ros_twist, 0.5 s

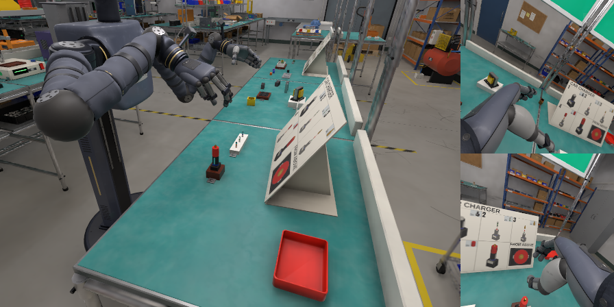R 485 -205 1044, 42 17 -89, 81 -50 29, 38, tips 15 21 124, 24 74 125, 6 74 125, -10 40 66, -21 39 59. L 472 307 1046, 40 -83 -40, -91 -42 -2, 96, tips 15 12 123, 21 -106 124, 4 -106 125, -13 -107 122, -28 -104 102. Base. Camera 654 -863 1284, -17 84 -51, 98 22 3

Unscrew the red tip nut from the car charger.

right_twist: {linear: {x: -0.009, y: -0.012, z: -0.131}, angular: {x: -0.36, y: 0.18, z: 0.11}}
right_gripper: {position: 0.042}
right_thumb: {thumb_x: 0.000, thumb_y: 0.000, thumb_z: 0.000}
right_index: {index_x: 0.000, index_y: 0.000, index_z: 0.000}
right_middle: {middle_x: 0.000, middle_y: 0.000, middle_z: 0.000}
right_ring: {ring_x: 0.000, ring_y: 0.000, ring_z: 0.000}
right_little: {little_x: 0.000, little_y: 0.000, little_z: 0.000}
left_twist: {linear: {x: 0.000, y: 0.000, z: 0.000}, angular: {x: 0.00, y: 0.00, z: 0.00}}
left_gripper: {position: 0.096}
left_thumb: {thumb_x: 0.000, thumb_y: 0.000, thumb_z: 0.000}
left_index: {index_x: 0.000, index_y: 0.000, index_z: 0.000}
left_middle: {middle_x: 0.000, middle_y: 0.000, middle_z: 0.000}
left_ring: {ring_x: 0.000, ring_y: 0.000, ring_z: 0.000}
left_little: {little_x: 0.000, little_y: 0.000, little_z: 0.000}
cmd_vel: {linear: {x: 0.000, y: 0.000}, angular: {z: 0.000}}
